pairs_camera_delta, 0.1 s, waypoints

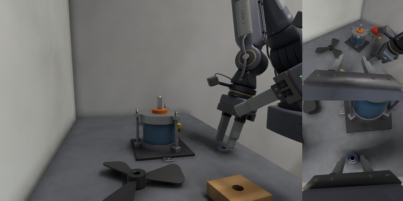R 203 109 608, -29 95 9, -19 -15 97, 48. L 187 11 426, -64 45 63, 65 -12 75, 56. Base. Camera 235, -1 -99 -15

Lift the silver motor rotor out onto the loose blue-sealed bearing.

R: position x=+0 y=-20 z=-4 rotation rx=-0.2 ry=+0.0 rz=+0.2 | L: position x=+0 y=+0 z=+0 | base forward=+0 left=+0 turn_left=+0.0
